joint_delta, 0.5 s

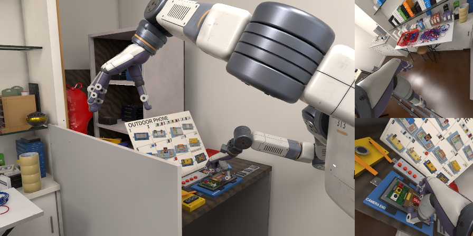R joints -39 41 44 125 32 -76 41, 320 -554 846, 0 0 -100, 72 -69 0, 31, tips 15 15 112, 16 78 112, 7 45 63, -10 43 56, -22 42 51. L joints 116 -2 -85 60 -102 89 -118, 618 -93 1225, 0 0 -100, -100 0 0, 96, tips 15 12 123, 21 -106 124, 4 -106 125, -13 -107 122, -28 -104 102. Torso joints 674. Base. Camera 498 531 1311, -1 -98 -18, -100 1 -1

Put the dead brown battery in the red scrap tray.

R472492587486557498451485t500507499i501493498m500500499r500499500l500500500 B500500500
